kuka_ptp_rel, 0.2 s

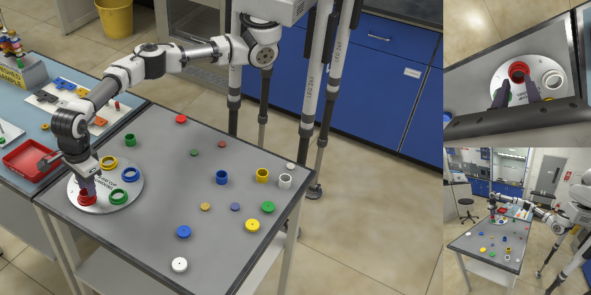R joints 41 96 -86 54 -88 96 -156, 894 -156 57, 1 0 -100, -18 -98 0, 31. Torso joints 522. Base. Camera 1393 579 972, -62 -39 -69, -53 85 0

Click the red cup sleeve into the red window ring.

PTP_REL {A1 3.50, A2 -0.03, A3 0.55, A4 10.21, A5 0.78, A6 0.01, A7 6.77}
GRIP(48.2)
